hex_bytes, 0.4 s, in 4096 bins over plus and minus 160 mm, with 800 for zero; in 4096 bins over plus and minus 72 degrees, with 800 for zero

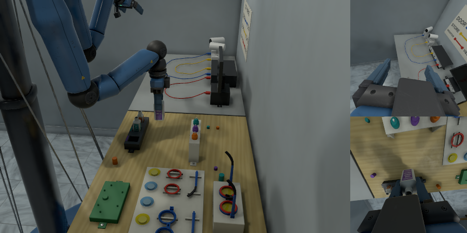R -66 581 1126, 1 100 0, -6 0 -100, 37. L -222 322 1691, 36 58 73, 90 0 -44, 94. Base. Camera 766, 0 49 87, 100 0 0

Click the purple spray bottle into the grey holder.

3ED8DD9867FE7F783AAA8800800800800800800000800800800
